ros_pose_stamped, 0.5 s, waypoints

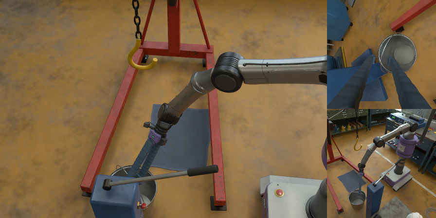R 970 12 380, 40 45 -80, -45 -66 -60, 70. Camera 643 1008 2198, 10 -63 -77, -99 -13 -3
pose: {position: {x: 0.9703, y: 0.0119, z: 0.3798}, orientation: {x: -0.901, y: 0.293, z: -0.127, w: 0.294}}
gripper: {position: 0.0697}

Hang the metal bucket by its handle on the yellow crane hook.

pose: {position: {x: 0.9733, y: 0.0149, z: 0.3769}, orientation: {x: -0.899, y: 0.295, z: -0.131, w: 0.297}}
gripper: {position: 0.0297}
